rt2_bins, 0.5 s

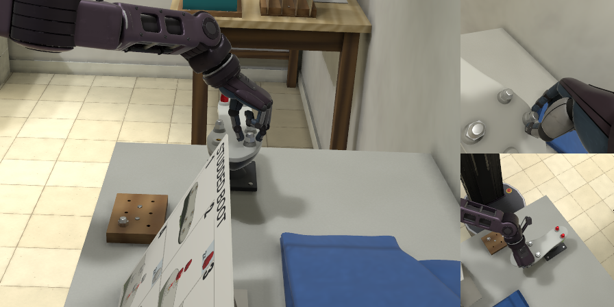R 638 -141 968, -1 0 -100, 100 1 -1, 10, tips 11 24 105, 15 55 106, 6 37 59, -8 34 53, -18 33 48. Base. Camera 583 -1344 1499, 2 90 -43, 100 0 4

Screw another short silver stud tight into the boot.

0 128 128 128 128 128 128 254 132 141 126 128 114 125 128 128 128 128 128 128 128 128 128 128 128 128
